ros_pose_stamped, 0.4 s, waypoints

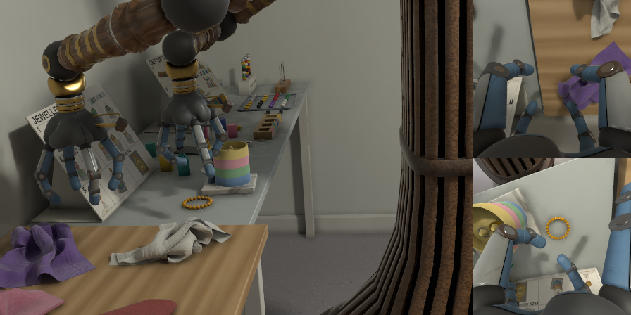R 507 127 104, -1 -1 -100, 90 44 -2, 38, tips 0 -29 163, 144 0 159, 0 28 163, -145 0 158. L 706 349 123, 0 0 -100, -62 79 0, 104, tips 0 62 178, 62 0 179, 0 -62 179, -62 0 178. Base. Camera 173 1620 566, 14 -95 -29, -99 -12 -9
right_pose: {position: {x: 0.5070, y: 0.1270, z: 0.1038}, orientation: {x: -0.530, y: -0.848, z: 0.007, w: 0.003}}
right_gripper: {position: 0.0376}
right_thumb: {thumb_x: 0.0000, thumb_y: -0.0288, thumb_z: 0.1630}
right_index: {index_x: 0.1444, index_y: 0.0001, index_z: 0.1591}
right_middle: {middle_x: 0.0000, middle_y: 0.0283, middle_z: 0.1630}
right_ring: {ring_x: -0.1455, ring_y: 0.0000, ring_z: 0.1577}
left_pose: {position: {x: 0.7063, y: 0.3492, z: 0.1227}, orientation: {x: -0.327, y: 0.945, z: 0.000, w: 0.000}}
left_gripper: {position: 0.1037}
left_thumb: {thumb_x: 0.0000, thumb_y: 0.0617, thumb_z: 0.1785}
left_index: {index_x: 0.0617, index_y: 0.0001, index_z: 0.1785}
left_middle: {middle_x: 0.0004, middle_y: -0.0616, middle_z: 0.1786}
left_ring: {ring_x: -0.0615, ring_y: -0.0002, ring_z: 0.1784}
base: {forward: 0.0000, left: 0.0000, turn_left: 0.000}

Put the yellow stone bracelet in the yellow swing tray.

right_pose: {position: {x: 0.5371, y: 0.1582, z: 0.0231}, orientation: {x: -0.527, y: -0.850, z: -0.001, w: -0.001}}
right_gripper: {position: 0.0377}
right_thumb: {thumb_x: 0.0000, thumb_y: -0.0294, thumb_z: 0.1632}
right_index: {index_x: 0.1464, index_y: 0.0001, index_z: 0.1571}
right_middle: {middle_x: 0.0000, middle_y: 0.0284, middle_z: 0.1629}
left_pose: {position: {x: 0.7060, y: 0.3487, z: 0.1229}, orientation: {x: -0.327, y: 0.945, z: 0.000, w: 0.000}}
left_gripper: {position: 0.1043}
left_thumb: {thumb_x: 0.0000, thumb_y: 0.0623, thumb_z: 0.1785}
left_index: {index_x: 0.0627, index_y: 0.0000, index_z: 0.1786}
left_middle: {middle_x: 0.0004, middle_y: -0.0620, middle_z: 0.1786}
left_ring: {ring_x: -0.0616, ring_y: -0.0002, ring_z: 0.1784}
